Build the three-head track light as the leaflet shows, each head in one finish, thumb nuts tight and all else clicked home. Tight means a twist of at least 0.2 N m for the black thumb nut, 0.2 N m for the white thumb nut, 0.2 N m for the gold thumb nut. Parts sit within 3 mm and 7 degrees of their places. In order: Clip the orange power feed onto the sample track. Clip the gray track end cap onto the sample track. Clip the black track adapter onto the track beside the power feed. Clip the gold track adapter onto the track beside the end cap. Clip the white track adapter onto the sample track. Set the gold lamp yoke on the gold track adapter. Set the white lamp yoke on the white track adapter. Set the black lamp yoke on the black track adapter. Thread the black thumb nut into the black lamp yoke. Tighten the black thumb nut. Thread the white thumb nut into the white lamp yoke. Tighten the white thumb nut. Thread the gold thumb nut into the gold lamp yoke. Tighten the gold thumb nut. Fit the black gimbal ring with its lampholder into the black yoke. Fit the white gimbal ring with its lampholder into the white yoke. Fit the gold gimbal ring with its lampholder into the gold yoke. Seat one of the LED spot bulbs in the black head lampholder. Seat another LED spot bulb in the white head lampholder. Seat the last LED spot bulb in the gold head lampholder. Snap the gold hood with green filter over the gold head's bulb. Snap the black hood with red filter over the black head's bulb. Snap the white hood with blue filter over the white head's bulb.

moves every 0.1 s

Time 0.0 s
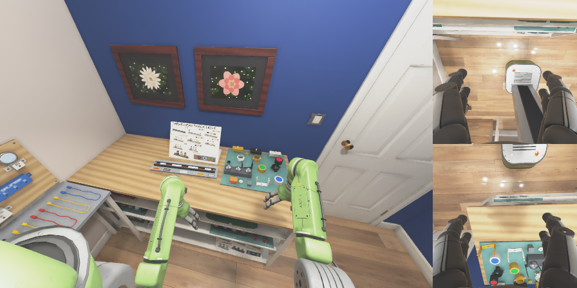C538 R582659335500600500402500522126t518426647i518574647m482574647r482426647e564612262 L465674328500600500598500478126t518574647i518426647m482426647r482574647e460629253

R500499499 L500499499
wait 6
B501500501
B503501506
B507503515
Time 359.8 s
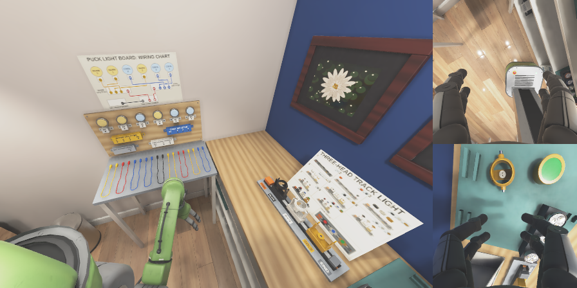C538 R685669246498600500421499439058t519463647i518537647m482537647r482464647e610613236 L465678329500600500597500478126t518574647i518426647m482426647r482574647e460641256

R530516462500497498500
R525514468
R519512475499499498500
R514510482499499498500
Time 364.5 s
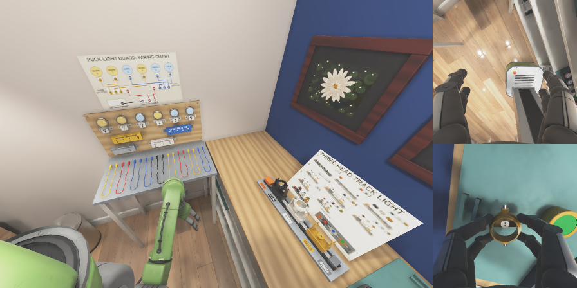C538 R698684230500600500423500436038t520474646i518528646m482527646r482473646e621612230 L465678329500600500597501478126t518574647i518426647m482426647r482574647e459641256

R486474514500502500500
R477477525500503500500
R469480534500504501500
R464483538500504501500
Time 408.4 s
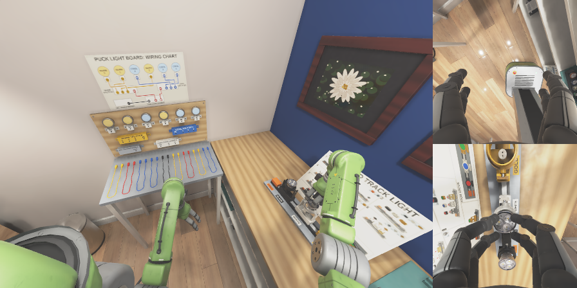C538 R619653339500600500406500467017t519484647i518517647m482517647r482483647e583615275 L465678328500600500597500478126t518574647i518426647m482426647r482574647e460641255

Rt500505500i500495500m500495500r500505500
Rt500505500i500495500m500495500r500505500
Rt500505500i500495500m500495500r500505500
Rt500505500i500495500m500495500r500505500
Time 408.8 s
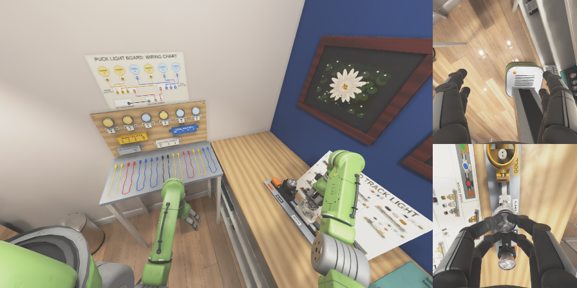C538 R619653339500600500406500467004t519491647i518511647m482511647r482489647e583615275 L465678328500600500597500478126t518574647i518426647m482426647r482574647e460641255

Rt500505500i500495500m500495500r500505500
Rt500505500i500495500m500495500r500506500
Rt500501499i500498499m500499499r500502499
Rt500509496i500486494m500487494r500513494
Rt500514493i500480490m500481490r500519490
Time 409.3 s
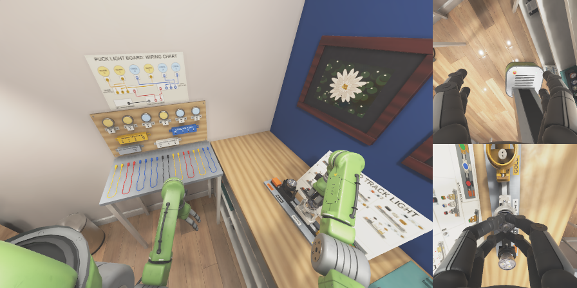C538 R619653339500600500406500467000t519495646i518506646m482506646r482494646e583615275 L465678328500600500597500478126t518574647i518426647m482426647r482574647e460641255

Rt500516492i500478488m500478489r500521489
Rt500508496i500488494m500489495r500511495
R499501499t500502499i500496498m500497499r500503499
R499504499
R499506500t500502498
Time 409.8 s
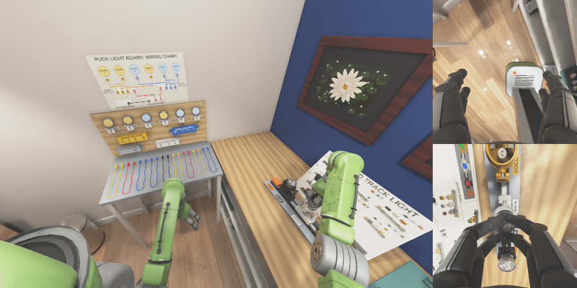C538 R619655339500600500406500467000t519495646i518507646m482506646r482494646e583616275 L465678328500600500597500478126t518574647i518426647m482426647r482574647e460641255

R499506500m500497498
R499505499500497500500t500502499
R500503498500493500500r500503498
R500502498500491500500i500496499
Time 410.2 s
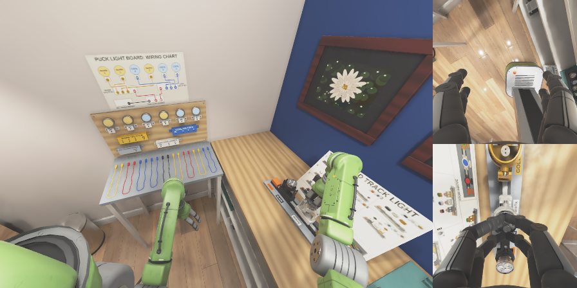C538 R619656339500600500408500461000t519494646i518506646m482507646r482494646e583617275 L466678328500600500597500478126t518574647i518426647m482426647r482574647e460641256

R500502499500490500500t500514492i500480489m500480489r500519489
R500502499500492500500t500526484i500465476m500465476r500535476
R499502499500495500500t500531478i500458466m500459467r500541467
hold
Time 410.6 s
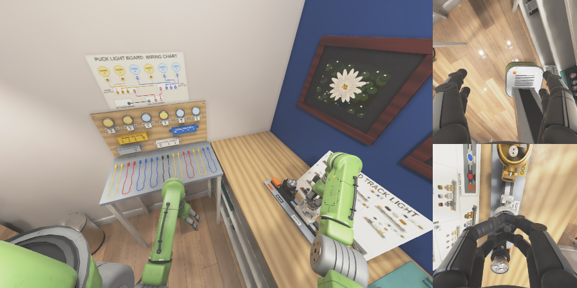C538 R619656339500600500412500453000t519496645i518505645m482505644r482496645e583617275 L466678329500600500597500478126t518574647i518426647m482426647r482574647e460641256

hold
R499501498500504500500
R500501499500508500500t499530480i500458467m500459468r500541468
R500501499
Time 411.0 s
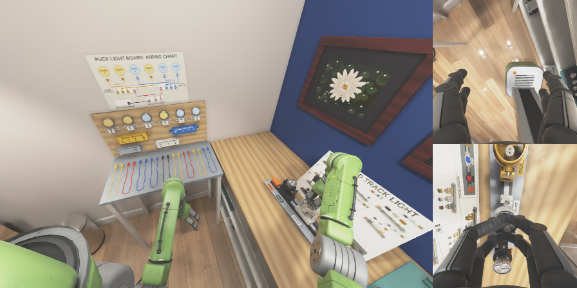C538 R619656339501600500409501458000t519496645i518505645m482505644r482496645e583617275 L466678328500600500597500478126t518574647i518426647m482426647r482574647e460641256

Rt500530479
hold
Rr500541467
R499502498
R499506498
